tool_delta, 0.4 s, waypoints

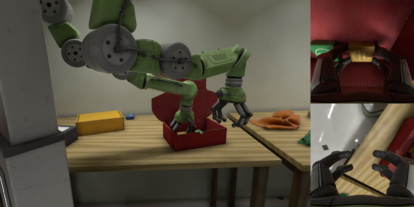R 276 252 690, -7 100 -6, -61 0 79, 45, tips 18 -31 131, 18 30 131, -18 31 130, -18 -31 130. L 127 379 914, -7 96 28, -97 0 -26, 53, tips 18 33 146, 18 -36 146, -18 -35 146, -18 33 146. Base. Camera 402, -1 23 97, 100 3 0

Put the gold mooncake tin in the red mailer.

R500500500500500500501t500500501i500500499m500500500r500500500 L500499500499499500505t500503500i500498500m500497500r500503500 B500500500
